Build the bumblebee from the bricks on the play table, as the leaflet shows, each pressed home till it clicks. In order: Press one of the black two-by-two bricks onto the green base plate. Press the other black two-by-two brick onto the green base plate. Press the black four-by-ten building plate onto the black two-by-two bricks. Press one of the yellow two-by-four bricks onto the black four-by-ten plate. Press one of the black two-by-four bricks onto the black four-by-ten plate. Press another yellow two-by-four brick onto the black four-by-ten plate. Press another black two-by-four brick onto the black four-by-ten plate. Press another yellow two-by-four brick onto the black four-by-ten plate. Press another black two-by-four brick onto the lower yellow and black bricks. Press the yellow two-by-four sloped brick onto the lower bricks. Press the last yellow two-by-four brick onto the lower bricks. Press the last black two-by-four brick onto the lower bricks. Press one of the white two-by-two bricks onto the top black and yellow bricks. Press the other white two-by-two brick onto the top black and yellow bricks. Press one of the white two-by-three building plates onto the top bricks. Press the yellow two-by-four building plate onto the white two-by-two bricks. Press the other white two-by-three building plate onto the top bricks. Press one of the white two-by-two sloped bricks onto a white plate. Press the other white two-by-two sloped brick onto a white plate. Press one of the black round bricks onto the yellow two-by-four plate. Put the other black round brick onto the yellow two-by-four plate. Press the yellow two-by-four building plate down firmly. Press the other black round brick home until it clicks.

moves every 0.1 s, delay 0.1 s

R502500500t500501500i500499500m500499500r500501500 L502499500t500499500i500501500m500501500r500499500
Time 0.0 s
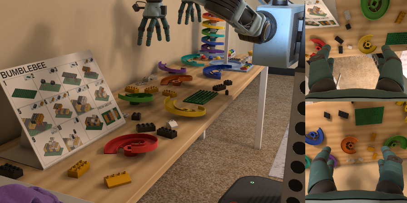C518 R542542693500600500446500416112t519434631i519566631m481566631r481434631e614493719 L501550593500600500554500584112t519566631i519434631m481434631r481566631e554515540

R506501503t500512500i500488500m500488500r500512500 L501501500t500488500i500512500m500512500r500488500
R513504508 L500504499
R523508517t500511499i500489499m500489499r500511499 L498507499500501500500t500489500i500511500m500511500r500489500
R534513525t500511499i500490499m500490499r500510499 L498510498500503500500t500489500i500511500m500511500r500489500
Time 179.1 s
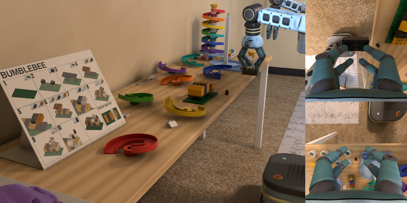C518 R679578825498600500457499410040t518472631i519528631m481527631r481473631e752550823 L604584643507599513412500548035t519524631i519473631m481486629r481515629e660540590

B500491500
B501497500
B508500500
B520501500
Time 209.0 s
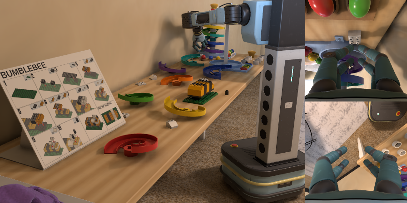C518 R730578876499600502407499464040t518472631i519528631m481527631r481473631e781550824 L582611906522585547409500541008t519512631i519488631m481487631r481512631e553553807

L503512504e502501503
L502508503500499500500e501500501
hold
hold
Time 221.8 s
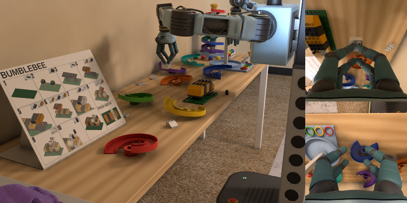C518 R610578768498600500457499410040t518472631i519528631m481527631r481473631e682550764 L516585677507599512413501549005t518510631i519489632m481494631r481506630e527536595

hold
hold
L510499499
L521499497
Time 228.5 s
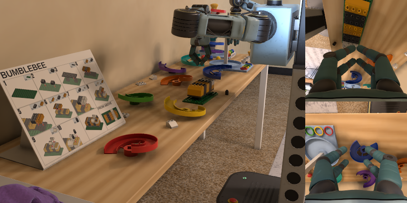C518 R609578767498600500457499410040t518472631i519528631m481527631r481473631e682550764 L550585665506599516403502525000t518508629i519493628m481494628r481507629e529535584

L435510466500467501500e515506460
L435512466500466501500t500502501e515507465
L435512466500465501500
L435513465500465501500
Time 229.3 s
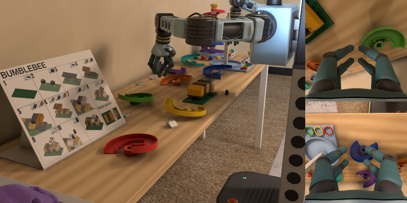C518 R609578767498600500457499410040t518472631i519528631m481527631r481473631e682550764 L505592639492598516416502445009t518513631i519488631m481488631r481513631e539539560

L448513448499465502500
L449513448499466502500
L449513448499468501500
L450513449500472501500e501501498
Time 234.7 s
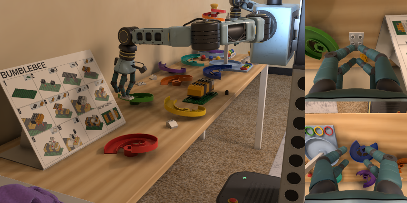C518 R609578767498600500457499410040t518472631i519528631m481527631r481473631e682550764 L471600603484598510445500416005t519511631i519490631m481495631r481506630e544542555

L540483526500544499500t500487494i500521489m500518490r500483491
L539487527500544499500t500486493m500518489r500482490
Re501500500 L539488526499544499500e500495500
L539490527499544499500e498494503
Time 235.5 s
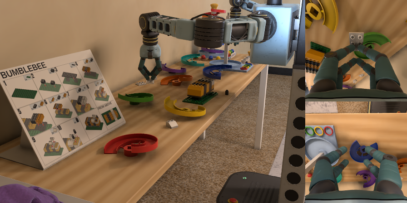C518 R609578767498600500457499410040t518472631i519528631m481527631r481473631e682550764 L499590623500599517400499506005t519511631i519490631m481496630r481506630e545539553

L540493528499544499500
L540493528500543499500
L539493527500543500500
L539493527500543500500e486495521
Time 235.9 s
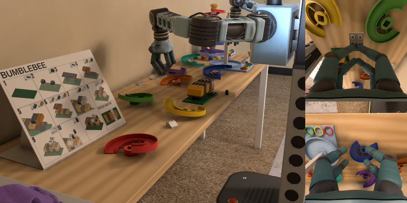C518 R609578767498600500457499410040t518472631i519528631m481527631r481473631e682550764 L513587633509599513418500557005t519511631i519490631m481496630r481506630e541538557

L539493527500543500500t500488495i500519491m500515492r500485492e485495524
L540494527500543500500t500490496i500517492m500513493r500487494e485494526
L540495527500543500500t500488495i500519490m500515492r500485492e485494529
L540495527500543500500t500487494i500521489m500517490r500483491
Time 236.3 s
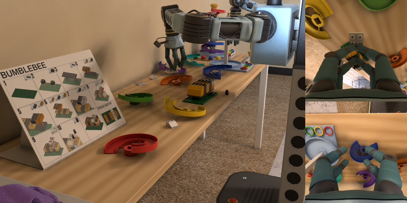C518 R609578767498600500457499410040t518472631i519528631m481527631r481473631e682550764 L525585642514599507453500588005t519511631i519490631m481496630r481506630e536537566

L540496527500542500500i500522488m500518489r500482490
L543497529501542500500
L546500530501541499500m500518490
L546507531501535499500
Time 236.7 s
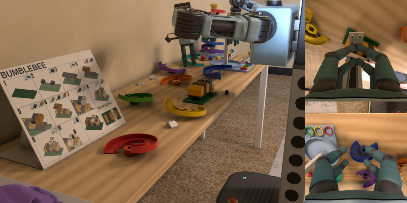C518 R609578767498600500457499410040t518472631i519528631m481527631r481473631e682550764 L541583653514599498511501599005t519511631i519490631m481496630r481506630e531535579

L543515528500527500500
L531524520501517500500
L518529511501509500500
L507528503
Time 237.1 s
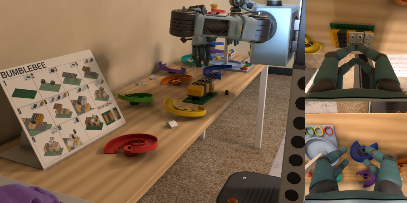C518 R609578768498600500457499410040t518472631i519528631m481527631r481473631e682550764 L555586663513599492545501589005t519511631i519490631m481496630r481506630e527536595

L502522500
L501512499
Lt500490496i500516492m500512493r500488494
Lt500494498i500511495m500507497r500493497
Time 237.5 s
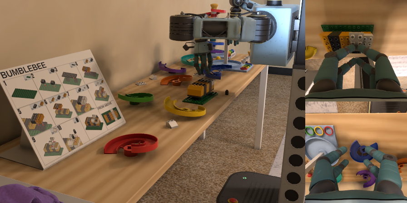C518 R609578767498600500457499410040t518472631i519528631m481527631r481473631e682550764 L558596665513599492549501587005t519511631i519490631m481496630r481506630e527540597

L500500498
hold
hold
hold
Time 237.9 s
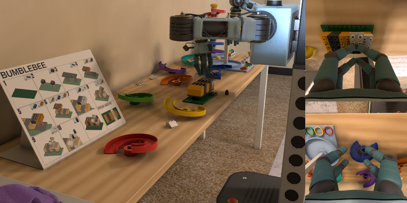C518 R609578767498600500457499410040t518472631i519528631m481527631r481473631e682550764 L558596665513599493549500587005t519511631i519490631m481495630r481507630e527540596

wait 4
L500500499
hold
hold
L500501498
L501502498501500501500
L501504497
L501506498
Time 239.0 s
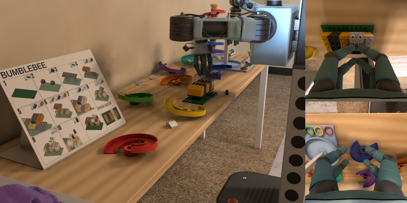C518 R609578767498600500457499410040t518472631i519528631m481527631r481473631e682550764 L557597665512599493549500587005t519511631i519490631m481495631r481507630e527541596

L501508498500499501500
L501508499
L500507499
L500506499
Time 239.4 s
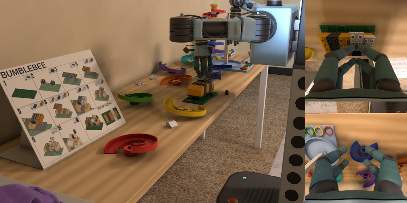C518 R609578767498600500457499410040t518472631i519528631m481527631r481473631e682550764 L558599664511599493548501588005t519511631i519490631m481495630r481507630e527542596

L500505499
L501505498
L501507498t500492497i500513495m500510495r500491496
L501508498t500491496i500515493m500512493r500488494
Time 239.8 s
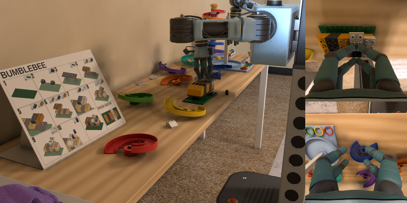C518 R610578767498600500457499410040t518472631i519528631m481527631r481473631e682550764 L558601665511599493548501588005t519511631i519490631m481495631r481507630e527542596

L501510498t500490495i500517492m500514492r500487493
L501511497t500488495i500519491m500516492r500485492
Lt500487495i500521490m500518491r500483491
Li500522490m500518490r500482491
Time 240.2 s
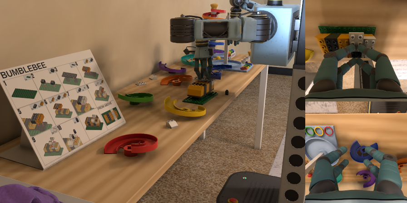C518 R610578767498600500457499410040t518472631i519528631m481527631r481473631e682550764 L558601665509599494548501588005t519511630i519490631m481495630r481506630e527542596

Lt500486494r500482490
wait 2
L500508498
L500505498
L500502499
L500499499
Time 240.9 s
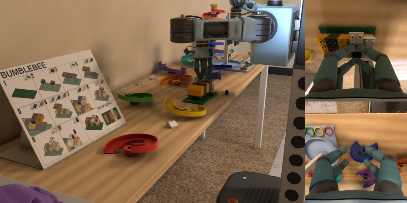C518 R610578767498600500457499410040t518472631i519528631m481527631r481473631e682550764 L558601665509599494548501588005t519511630i519490631m481496630r481506630e527542596

hold
hold
hold
Lt500488495i500519490m500515491r500485492
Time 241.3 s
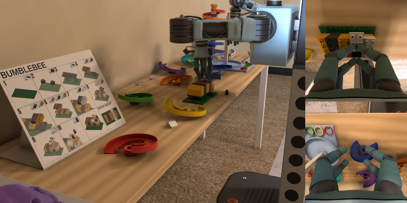C518 R609578767498600500457499410040t518472631i519528631m481527631r481473631e682550764 L557601665511599493548501588005t519511630i519490631m481496630r481506630e527542596

Lt500492497i500513494m500509495r500491496
Lt500494498i500511495m500507496r500493497
hold
hold
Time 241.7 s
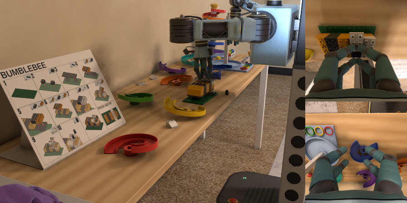C518 R609578767498600500457499410040t518472631i519528631m481527631r481473631e682550764 L558601665511599493548501588005t519511630i519490631m481495630r481506630e527542596

L500498499
L500497499
hold
L501499499
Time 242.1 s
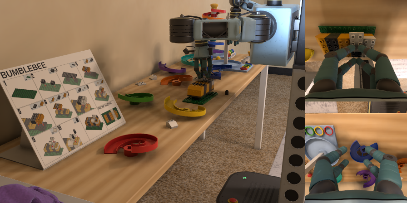C518 R609578767498600500457499410040t518472631i519528631m481527631r481473631e682550764 L557600665511599493548501588005t519511631i519490631m481495630r481506630e527542596

L501501499
L501502499
L501504499
L501505499
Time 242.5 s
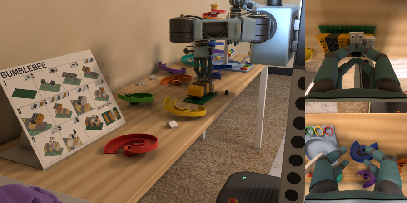C518 R609578767498600500457499410040t518472631i519528631m481527631r481473631e682550764 L558600665511599493548501588005t519511631i519490631m481495630r481506630e527542596

L501506499
L501507498t500492497i500512494m500510495r500491495e500500500
L501508498t500491496i500515493m500512494r500489494
L501508498t500489496i500517492m500514493r500487493
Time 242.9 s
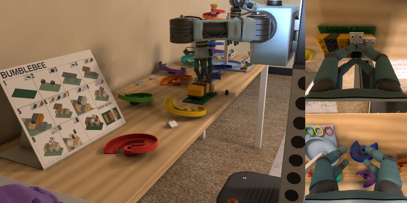C518 R609578767498600500457499410040t518472631i519528631m481527631r481473631e682550764 L558602665511599493548501588005t519511631i519490631m481495630r481506630e527542596

Lt500488495i500519491m500516491r500485492
Lt500487494i500521490m500518490r500483491
Lt500486494i500522489m500519490r500482491
hold
hold
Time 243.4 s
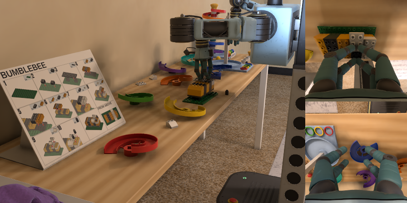C518 R610578767498600500457499410040t518472631i519528631m481527631r481473631e682550764 L558602665510599494548501588005t519511630i519490631m481495630r481506630e527542596

L500502498
L500499499i500521489r500483490
L500498499t500490496i500516493m500512493r500488494
Lt500497499i500505498m500500499r500499499
Lt500502501i500497500m500491501r500507501
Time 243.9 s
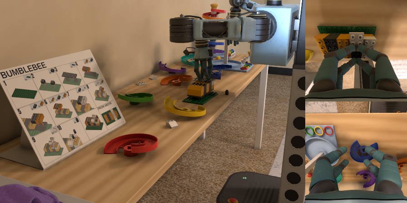C518 R609578768498600500457499410040t518472631i519528631m481527631r481473631e682550764 L558602665511599493548501588005t519511630i519490631m481495630r481506630e527542596

Lt500503501i500495500m500491501r500508501
Lt500504501
Lt500502500
Li500499500
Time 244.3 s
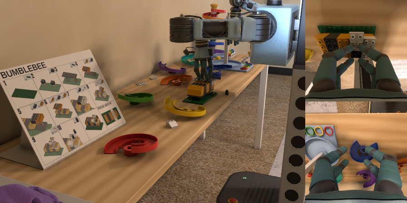C518 R609578767498600500457499410040t518472631i519528631m481527631r481473631e682550764 L558601665511599493548501588011t519514631i519486631m481487631r481513631e527542596

L500499499
L500493499
L500485499
L500475497501499500500
L498468493501496500500
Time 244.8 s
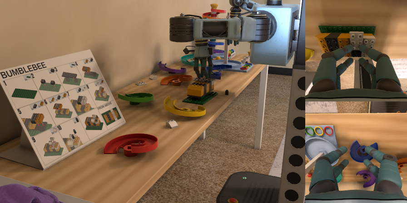C518 R609578767498600500457499410040t518472631i519528631m481527631r481473631e682550764 L558600665511599493548501588013t519514631i519485631m481486631r481514631e527541596

L493465481501491501500
L486465467500485501500
L479471451500478502500
L473479440500472502500
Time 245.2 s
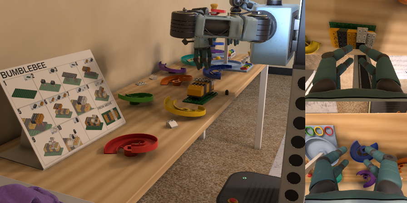C518 R609578768498600500457499410040t518472631i519528631m481527631r481473631e682550764 L555587659510599496540500592013t519514631i519485631m481486631r481514631e528536588

L471487434500468503500
L471491432500467503500
L471493432500467503500
L470494432499468503500
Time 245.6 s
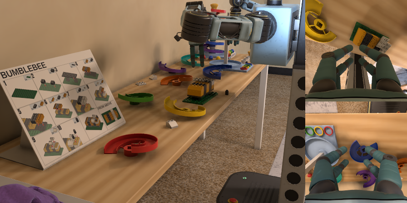C518 R609578767498600500457499410040t518472631i519528631m481527631r481473631e682550764 L546581637508600501504499600013t519514631i519485631m481486631r481514631e539536561

L470495432498468504500
L471496433498468504500
L473496438498472503500
L476497444498477502500
